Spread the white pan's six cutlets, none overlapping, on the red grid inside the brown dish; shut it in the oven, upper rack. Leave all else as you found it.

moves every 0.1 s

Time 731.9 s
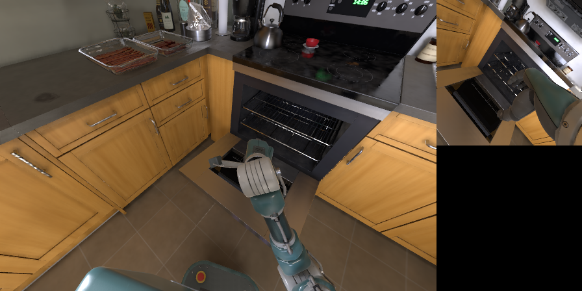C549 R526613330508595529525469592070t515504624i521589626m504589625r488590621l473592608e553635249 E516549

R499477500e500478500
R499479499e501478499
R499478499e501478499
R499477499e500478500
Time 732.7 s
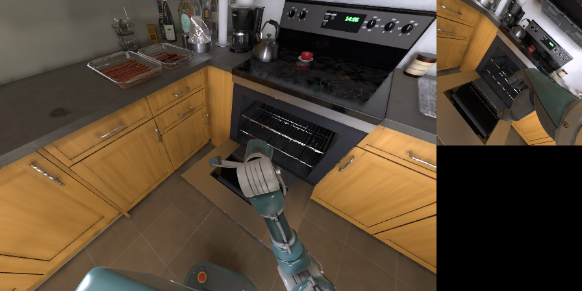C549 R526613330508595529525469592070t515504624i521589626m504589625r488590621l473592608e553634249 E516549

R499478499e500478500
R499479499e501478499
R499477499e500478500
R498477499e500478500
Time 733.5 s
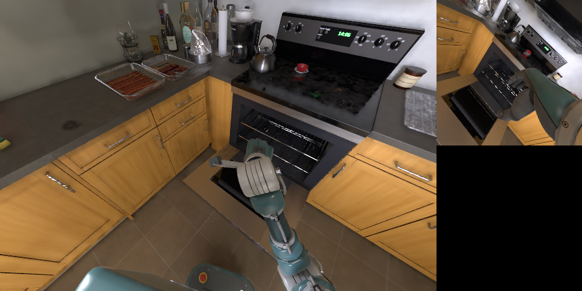C549 R526612330508595530525469592070t515504624i521589626m504589625r488590621l473592608e553634249 E516549

R499478499e501478499
R499477500e500477500
R498477499e500478500
R498477499e500478500
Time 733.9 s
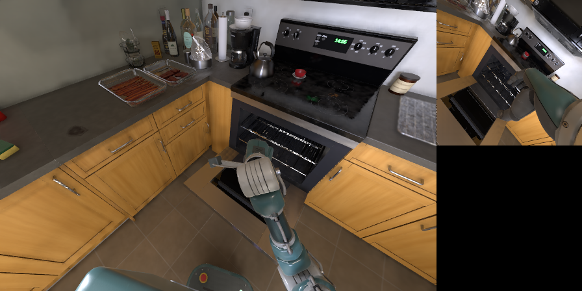C549 R526613330508595530525469592070t515504624i521589626m504589625r488590621l473592608e553635249 E516549

R499478499e500478500
R499478500e500478499
R499477500e500477500
R499477499e500477500
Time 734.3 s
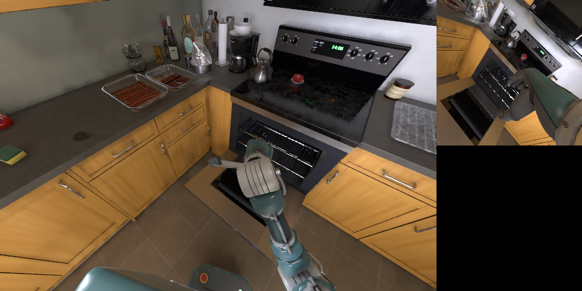C549 R526613330508595530525469592070t515504624i521589626m504589625r488590621l473592608e553635249 E516549

R499477499e501478501
R499479499e501479500
R498478499e500479500
R498478499e500479499
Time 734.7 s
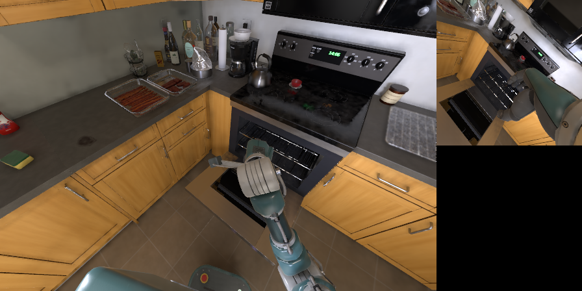C549 R526613330508595529525469592070t515504624i521589626m504589625r488590621l473592608e553635249 E516549

R498479499e501478498
R499483499e502479495
R499487499e502483495
R499490500e501488498
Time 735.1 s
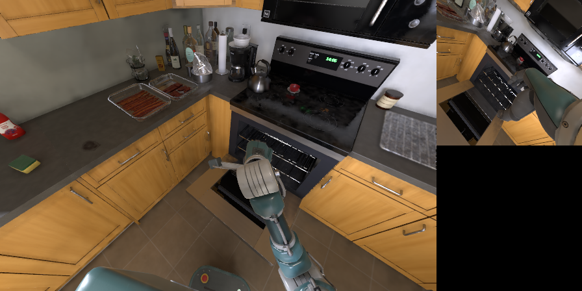C549 R526614330508595530525469592070t515504624i521589626m504589625r488590621l473592608e553634247 E516549

R499494500e500494500
Re500498501
hold
R498498499
hold
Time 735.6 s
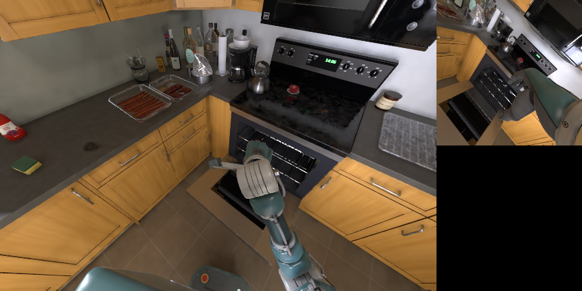C549 R526614330508595529525469592070t515504624i521589626m504589625r488590621l473592608e553635247 E516549

hold
E497500
E480503
E449508
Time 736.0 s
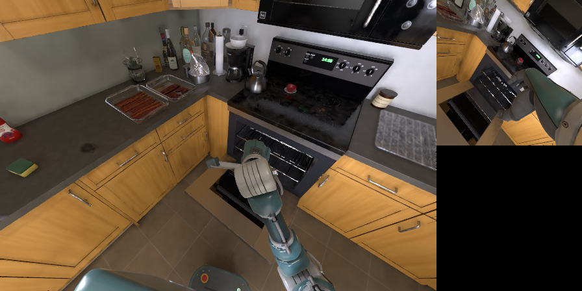C549 R523614331507595530522469593070t515504624i521589626m504589625r488590621l473592608e552635250 E514549

E415513
E388517
E378518
E386517
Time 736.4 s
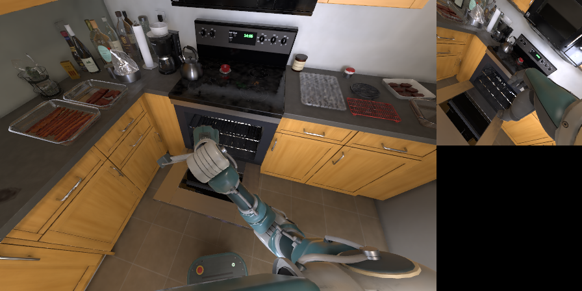C553 R477613332494595530481469593070t515504624i521589626m504589625r488590621l473592608e538634271 E489553

E412513
hold
hold
hold
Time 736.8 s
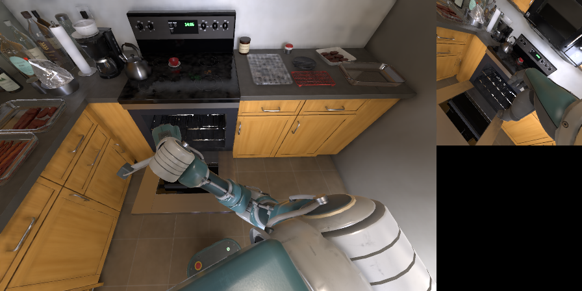C555 R454612324487595528459469586070t515504624i521589626m504589625r488590621l473592608e527633279 E475555

hold
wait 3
B500499500
B500496498
B500490495
